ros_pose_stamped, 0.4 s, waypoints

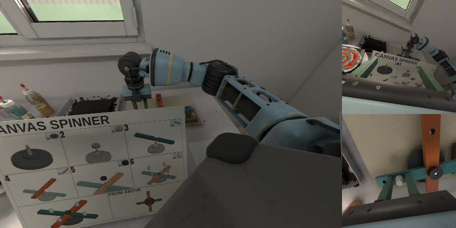R 594 -238 80, -2 1 -100, -56 -83 0, 33. L 432 126 351, 57 -72 -39, -70 -68 21, 110. Base. Head -43 43. Camera 201 -57 431, 53 -51 -68, -69 -73 0
right_pose: {position: {x: 0.5936, y: -0.2383, z: 0.0795}, orientation: {x: -0.956, y: 0.295, z: 0.008, w: 0.000}}
right_gripper: {position: 0.0334}
left_pose: {position: {x: 0.4320, y: 0.1255, z: 0.3509}, orientation: {x: 0.789, y: -0.274, z: 0.466, w: 0.293}}
left_gripper: {position: 0.1100}
base: {forward: 0.0000, left: 0.0000, turn_left: 0.000}
head: {pan: -0.759, tilt: 0.744}

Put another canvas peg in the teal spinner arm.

right_pose: {position: {x: 0.5787, y: -0.2528, z: 0.1258}, orientation: {x: -0.955, y: 0.295, z: 0.001, w: 0.002}}
base: {forward: -0.0001, left: 0.0000, turn_left: 0.000}
